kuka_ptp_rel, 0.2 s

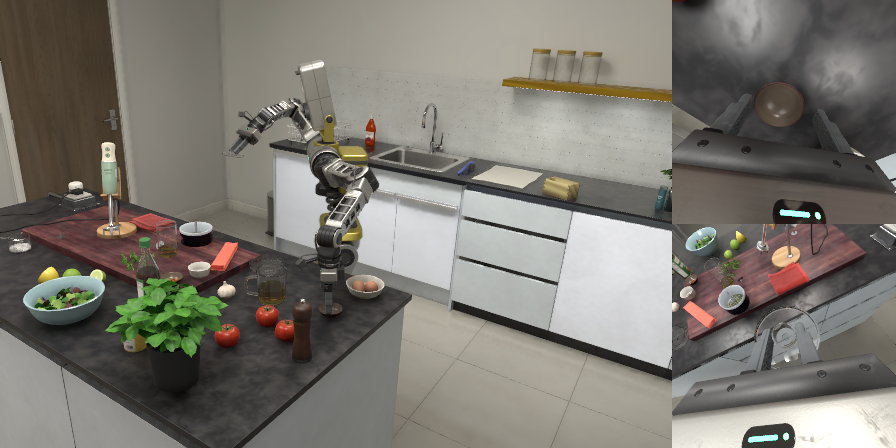R joints 143 60 -117 133 -93 47 46, 422 -122 300, 65 44 -62, 56 -83 0, 31. L joints 61 112 -94 60 -66 70 -64, 95 747 45, -2 1 -100, -12 -99 0, 85. Torso joints 473. Base. Camera 258 2146 831, -12 -93 -36, -99 11 3

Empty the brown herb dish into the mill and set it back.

R: PTP_REL {A1 0.03, A2 0.00, A3 0.03, A4 -0.06, A5 0.12, A6 0.03, A7 -0.09}
R: GRIP(21.1)
L: PTP_REL {A1 -1.74, A2 5.89, A3 5.94, A4 10.98, A5 -1.96, A6 1.65, A7 4.60}
L: GRIP(75.1)
